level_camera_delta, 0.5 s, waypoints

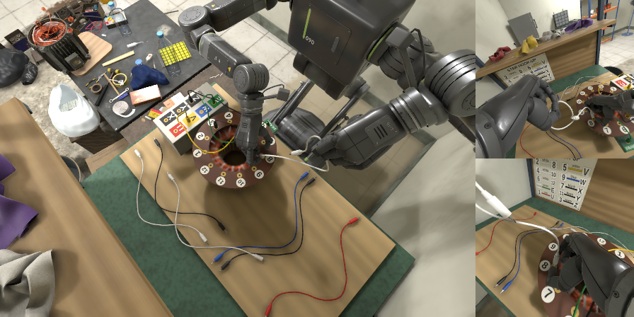R 61 656 268, 44 86 -25, -55 4 -84, 15, tips 17 26 107, 17 70 108, 6 44 77, -10 40 66, -21 39 59. L 150 434 195, -37 91 17, 73 17 66, 0, tips 18 -40 107, 20 -51 108, 6 -45 63, -10 -43 56, -22 -42 51. Base. Camera 832, -2 93 37, 100 2 0

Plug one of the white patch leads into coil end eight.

R493496505501498504499t500499499i500498500m500499498r500500500l500500500 L500500500500500500501t501483488i503516488m500500500r500500500l500500500 B500500500
